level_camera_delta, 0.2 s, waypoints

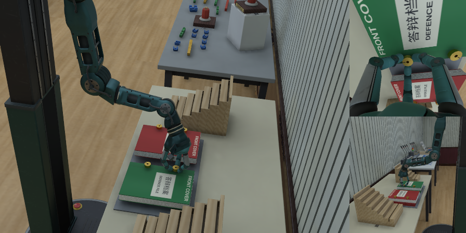R 67 1082 1227, 0 100 1, -69 -1 72, 23, tips 0 -20 152, 17 10 152, -17 10 152. Base. Camera 1900, 3 57 82, 100 -6 0

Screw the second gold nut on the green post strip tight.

R501500500500553501480t500517492i479488487m521488487 B500500500
